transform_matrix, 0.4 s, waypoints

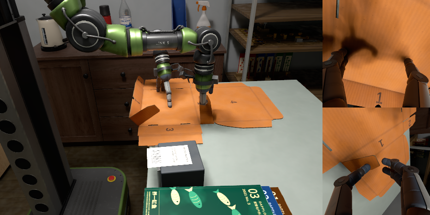R 630 -73 90, 19 53 -83, 28 78 56, 26, tips 0 -22 146, 12 21 146, -12 21 146. L 475 72 16, 0 1 -100, 27 -96 -1, 126, tips 0 75 146, 12 -74 146, -12 -74 146. Base. Camera 488 -889 526, -3 86 -51, 100 1 -4
right matrix: -0.942 0.276 0.189 0.630 0.335 0.778 0.531 -0.073 0.000 0.564 -0.826 0.090; gripper: 0.026; thumb: 0.000 -0.022 0.146; index: 0.012 0.021 0.146; middle: -0.012 0.021 0.146
left matrix: 0.963 0.271 0.001 0.475 0.271 -0.963 0.008 0.072 0.004 -0.008 -1.000 0.016; gripper: 0.126; thumb: 0.000 0.075 0.146; index: 0.012 -0.074 0.146; middle: -0.012 -0.074 0.146
base: 0.000 0.000 0.000

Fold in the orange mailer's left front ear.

right matrix: -0.983 0.129 0.132 0.576 0.178 0.852 0.492 -0.070 -0.049 0.507 -0.860 0.084; gripper: 0.033; thumb: 0.000 -0.026 0.146; index: 0.012 0.025 0.146; middle: -0.012 0.025 0.147
left matrix: 0.995 0.097 0.028 0.462 0.094 -0.992 0.083 0.085 0.036 -0.079 -0.996 0.051; gripper: 0.082; thumb: 0.000 0.041 0.151; index: 0.012 -0.048 0.152; middle: -0.012 -0.048 0.152
base: 0.000 0.000 -0.001
